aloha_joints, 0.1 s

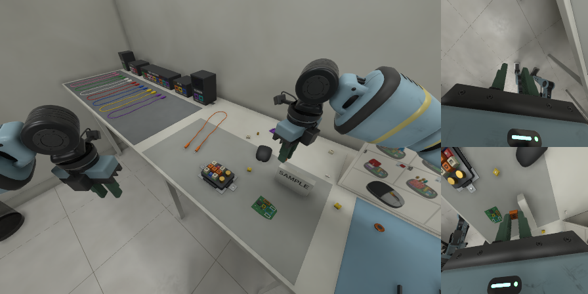R joints 116 38 -73 100 89 -104 26, 525 -186 134, 0 1 -100, 57 -82 -1, 16. L joints 105 62 -70 120 87 -99 56, 441 297 80, -1 0 -100, 0 -100 0, 30. Torso joints 354. Base. Head 0 43. Camera 216 -1 458, 73 0 -68, 0 -100 0
[1.828, 1.089, -1.219, 2.096, 1.521, -1.725, 0.981, 0.27, 2.019, 0.661, -1.271, 1.737, 1.549, -1.812, 0.457, 0.14, 0.354, 0.000, 0.000, 0.000, -0.001, 0.751]

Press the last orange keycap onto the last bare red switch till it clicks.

[1.829, 1.088, -1.218, 2.099, 1.521, -1.728, 0.986, 0.27, 2.018, 0.666, -1.269, 1.744, 1.548, -1.810, 0.458, 0.13, 0.354, 0.014, 0.024, 0.103, -0.001, 0.750]
